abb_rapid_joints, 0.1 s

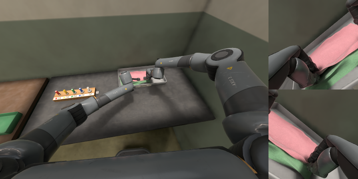R joints 82 43 -111 64 -130 21 -103, 712 -176 837, 18 2 -98, 98 8 18, 0, tips 17 31 123, 23 47 124, 6 46 124, -13 48 121. L joints 46 16 -61 66 2 -58 75, 694 9 837, 18 2 -98, -98 -7 -18, 0, tips 17 -31 123, 23 -47 124, 6 -47 125, -13 -48 121. Torso joints 698. Base. Camera 124 -6 1445, 60 -5 -80, -8 -100 0
T_ROB_R: MoveAbsJ [81.8,43.4,-111.2,64.0,-130.5,20.7,-102.8], vmax, fine, tool0;
T_ROB_R: g_MoveTo 0.0;
T_ROB_R: Set_thumb [17.2,30.9,122.9];
T_ROB_R: Set_index [23.4,46.7,123.7];
T_ROB_R: Set_middle [5.6,45.5,123.8];
T_ROB_R: Set_ring [-12.6,47.5,121.3];
T_ROB_L: MoveAbsJ [45.6,15.9,-61.1,65.6,2.0,-58.2,75.0], vmax, fine, tool0;
T_ROB_L: g_MoveTo 0.0;
T_ROB_L: Set_thumb [17.0,-30.9,123.1];
T_ROB_L: Set_index [23.4,-46.6,123.6];
T_ROB_L: Set_middle [5.6,-46.9,124.7];
T_ROB_L: Set_ring [-12.6,-47.8,121.2];
Set_torso [698.0];
Set_base [0.0,0.0,0.0];

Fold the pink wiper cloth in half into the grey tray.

T_ROB_R: MoveAbsJ [81.6,43.9,-110.8,65.0,-131.7,21.2,-102.0], vmax, fine, tool0;
T_ROB_R: g_MoveTo 16.1;
T_ROB_R: Set_thumb [17.2,25.0,123.4];
T_ROB_R: Set_index [24.9,65.8,125.7];
T_ROB_R: Set_middle [5.6,66.8,124.8];
T_ROB_R: Set_ring [-14.1,66.9,121.8];
T_ROB_L: MoveAbsJ [45.1,16.2,-61.0,66.5,1.8,-58.7,75.0], vmax, fine, tool0;
T_ROB_L: g_MoveTo 16.7;
T_ROB_L: Set_thumb [17.0,-24.5,123.6];
T_ROB_L: Set_index [24.9,-64.7,126.1];
T_ROB_L: Set_middle [5.6,-67.7,125.1];
T_ROB_L: Set_ring [-14.2,-68.2,122.8];
